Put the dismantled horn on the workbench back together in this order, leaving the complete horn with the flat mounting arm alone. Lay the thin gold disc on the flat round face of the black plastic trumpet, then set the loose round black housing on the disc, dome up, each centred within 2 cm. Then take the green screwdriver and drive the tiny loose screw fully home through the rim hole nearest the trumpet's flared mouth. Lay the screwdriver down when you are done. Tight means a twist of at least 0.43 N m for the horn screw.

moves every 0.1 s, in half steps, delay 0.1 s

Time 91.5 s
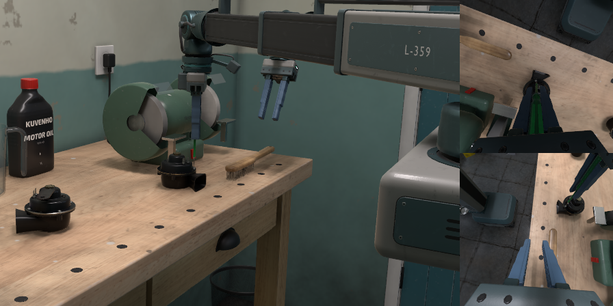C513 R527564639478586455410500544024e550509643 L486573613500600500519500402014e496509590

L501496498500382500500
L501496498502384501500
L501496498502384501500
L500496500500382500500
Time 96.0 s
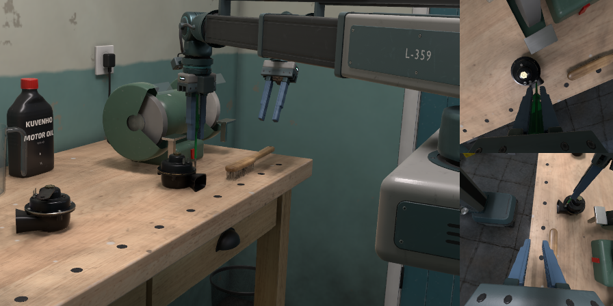C513 R528565638478586455410500544024e550510643 L486573614500600500577500564014e496510590

L500496497500502500500
hold
hold
hold
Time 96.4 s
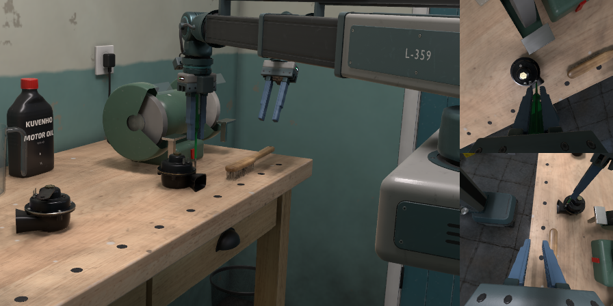C513 R528565638478586455410500544024e550510643 L486573614500600500578500563014e495510590

R500494497 L500494497
R500490497 L500490497
R500488497 L500488497
hold
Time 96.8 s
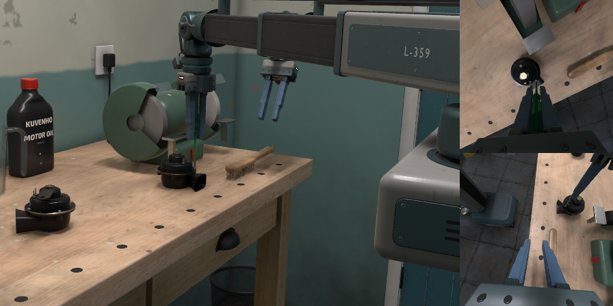C513 R527564639478586455410500544024e550509643 L486572614500600500578500563014e495509590

hold
R501496498
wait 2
L501496496500468500500
L500496497500420500500
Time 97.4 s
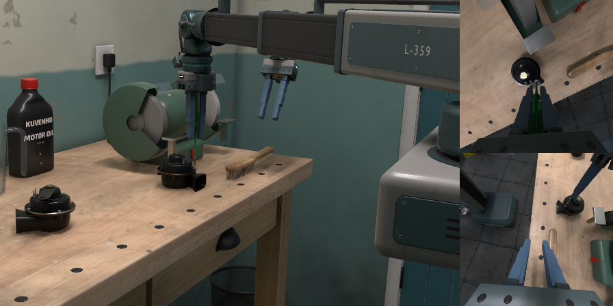C513 R527564639478587455410500544024e550509643 L486572614500600500576500565014e495509590

L500496497502392501500
L500496497500386503500
L501496496499384502500
L501496496500382500500
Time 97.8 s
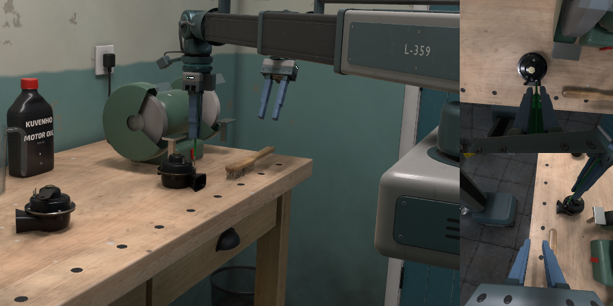C513 R527564639478587455410500544024e550509643 L485572614499600500506500600014e496509590

L501496496500382500500
L501496496500384500500
L501496496502384501500
L501496496502382501500
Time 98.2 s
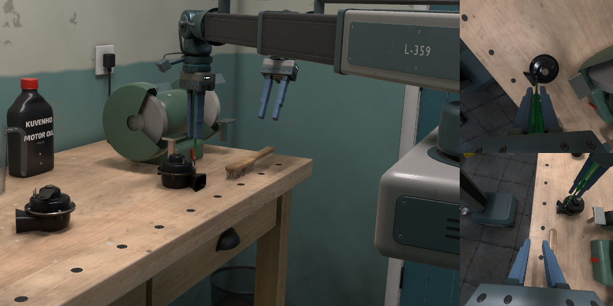C513 R527564639478587455410500544024e550509643 L485572613500600500426500567014e495509590

L501496496500382500500
L501496496500382500500
L502496497500384500500
L502496497500384500500
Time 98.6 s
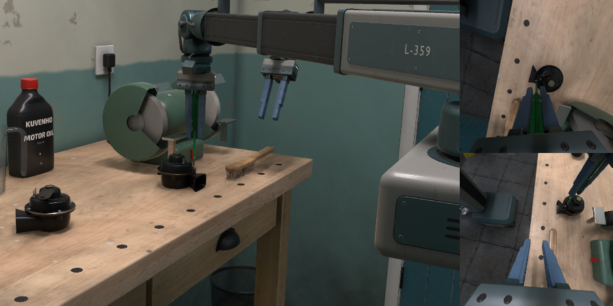C513 R527564639478587455410500544024e550509643 L485572613500600500401500484014e495509590

L502496497500382500500
L502496497502382501500
L504496498502384501500
L503496500500384500500
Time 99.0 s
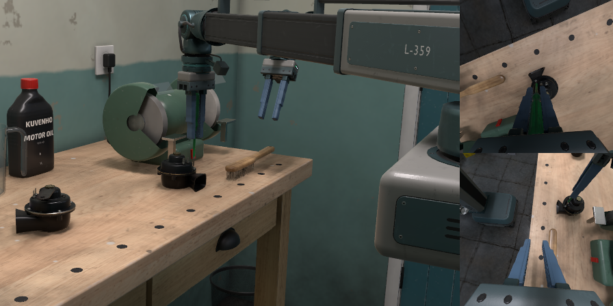C513 R527564639478587455410500544024e550509643 L486572613500600500450500413014e496509589

L503496500500382500500
L501496498500382500500
L501496498502384501500
L501496498502384501500
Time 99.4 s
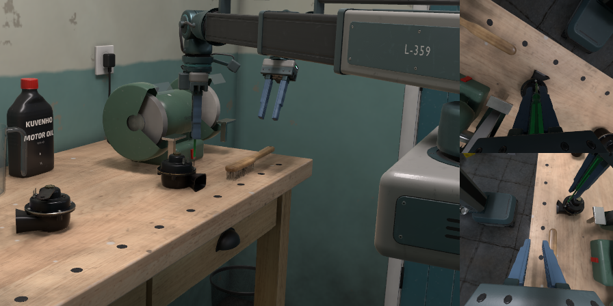C513 R527564639478587455410500544024e550509643 L486572613501600500536500407014e496509590

L501496498500382500500
L500496500500382500500
L500496500502382501500
L500496500502384501500
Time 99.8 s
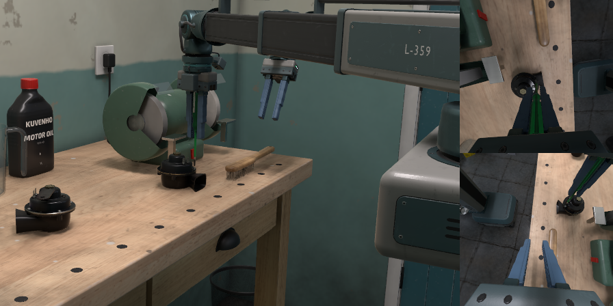C513 R527564639478587455410500544024e550509643 L486572614500600500595500470014e496509590

L500496497500414500500
L500496497500462500500
hold
hold
